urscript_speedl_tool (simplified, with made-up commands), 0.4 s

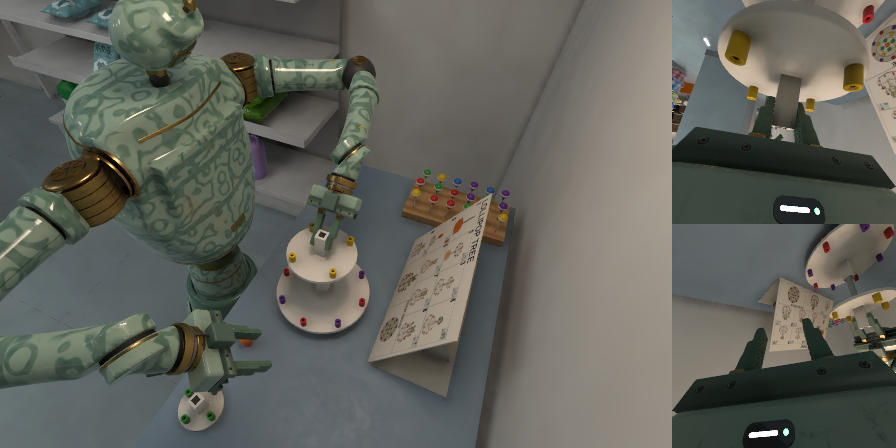R -127 606 257, 64 71 29, -41 -1 91, 50. L -28 651 527, -31 68 -67, 91 2 -40, 26. Base. Camera 892, 1 74 67, 100 -1 0

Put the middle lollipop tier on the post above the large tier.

right: speedl(in_tool([0.000, 0.000, 0.000, 0.00, 0.00, 0.00]), a=5)
right: rq_move(139)
left: speedl(in_tool([0.130, 0.007, 0.121, 0.00, 0.00, 0.00]), a=5)
left: rq_move(218)
set_base([0.000, 0.000, 0.000])
